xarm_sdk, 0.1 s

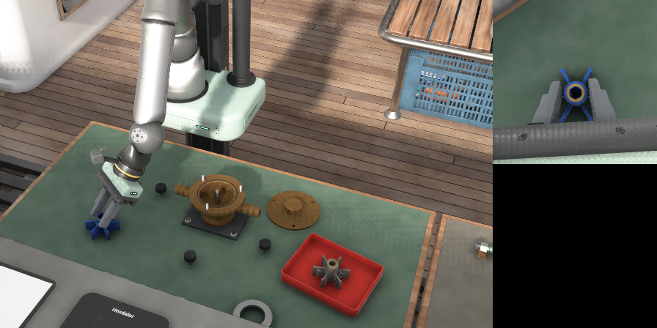R 608 76 45, 51 -35 -79, -56 -83 0, 33. Camera 1408 740 1081, -70 -27 -66, -37 93 1
arm.set_servo_cartesian([607.5, 76.1, 45.1, 179.8, -38.0, -33.9])
arm.set_gripper_position(252)

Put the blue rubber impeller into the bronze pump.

arm.set_servo_cartesian([607.5, 76.0, 45.2, 179.8, -38.0, -33.9])
arm.set_gripper_position(0)
